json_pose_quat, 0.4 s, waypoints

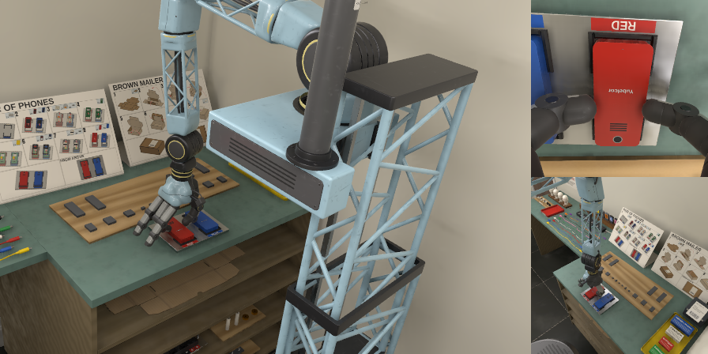R 534 -9 31, 0 2 -100, 3 100 2, 41, tips 0 -33 158, 30 118 162, 0 31 160, -30 118 162. Camera -554 894 1022, 57 -67 -49, -70 -70 13
{"arm": {"position": [0.534, -0.009, 0.031], "rotation": [0.002, 0.013, 1.000, 0.012], "gripper": 0.041, "thumb": [0.000, -0.033, 0.158], "index": [0.030, 0.118, 0.162], "middle": [0.000, 0.031, 0.160], "ring": [-0.030, 0.118, 0.162]}}

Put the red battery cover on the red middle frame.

{"arm": {"gripper": 0.046, "thumb": [0.000, -0.037, 0.158], "index": [0.030, 0.121, 0.160], "middle": [0.000, 0.033, 0.161], "ring": [-0.030, 0.121, 0.160]}}
